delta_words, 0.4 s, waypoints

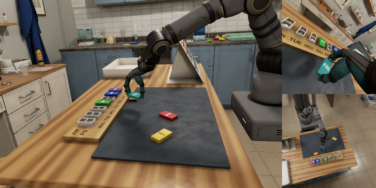R -37 263 728, 2 100 0, -77 1 64, 52, tips 14 8 105, 20 73 105, 5 73 105. Base. Camera 332, -2 34 94, 100 6 0

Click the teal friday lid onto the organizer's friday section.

R left 110 down 5 away 65 ccw 27 tipleft 1 close 15t501529494i499485499m500486497 B500499500
